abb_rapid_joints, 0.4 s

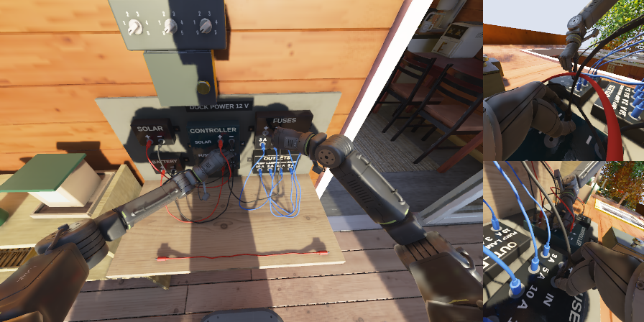R joints 31 41 -28 111 56 -41 -79, 606 -157 283, 94 0 -35, 0 100 0, 0, tips 10 30 104, 14 48 105, 5 38 53, -8 36 47, -18 35 43. L joints 47 30 -72 72 27 36 5, 610 6 188, 69 -65 -31, 9 50 -86, 12, tips 12 -22 105, 13 -57 105, 6 -36 62, -8 -34 56, -18 -33 50. Torso joints 687. Base. Camera 130 -5 655, 70 -4 -71, -6 -100 0
T_ROB_R: MoveAbsJ [31.5,41.3,-27.8,110.7,55.6,-40.7,-78.7], vmax, fine, tool0;
T_ROB_R: g_MoveTo 0.4;
T_ROB_R: Set_thumb [10.2,29.7,103.7];
T_ROB_R: Set_index [14.0,47.7,104.7];
T_ROB_R: Set_middle [5.5,37.8,52.7];
T_ROB_R: Set_ring [-8.3,36.3,46.8];
T_ROB_R: Set_little [-18.2,34.7,42.9];
T_ROB_L: MoveAbsJ [47.4,29.7,-72.3,71.6,27.0,36.5,5.0], vmax, fine, tool0;
T_ROB_L: g_MoveTo 12.3;
T_ROB_L: Set_thumb [12.3,-21.5,104.8];
T_ROB_L: Set_index [12.7,-56.8,105.2];
T_ROB_L: Set_middle [5.5,-36.2,61.9];
T_ROB_L: Set_ring [-8.5,-34.2,55.6];
T_ROB_L: Set_little [-18.1,-32.5,50.2];
Set_torso [687.5];
Set_base [0.0,0.0,0.0];

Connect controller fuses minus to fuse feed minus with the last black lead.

T_ROB_R: MoveAbsJ [33.2,41.1,-28.4,106.9,62.4,-39.6,-85.7], vmax, fine, tool0;
T_ROB_R: g_MoveTo 0.0;
T_ROB_R: Set_thumb [17.2,63.2,85.2];
T_ROB_R: Set_index [20.0,16.2,85.2];
T_ROB_R: Set_ring [-8.5,36.2,46.5];
T_ROB_R: Set_little [-17.7,34.3,43.2];
T_ROB_L: MoveAbsJ [47.5,29.4,-72.4,70.9,26.9,36.8,5.3], vmax, fine, tool0;
T_ROB_L: g_MoveTo 12.1;
T_ROB_L: Set_thumb [12.3,-20.9,104.7];
T_ROB_L: Set_index [12.7,-56.7,105.1];
T_ROB_L: Set_middle [4.7,-36.5,62.0];
T_ROB_L: Set_little [-18.0,-32.5,50.3];
Set_base [0.1,0.0,0.0];
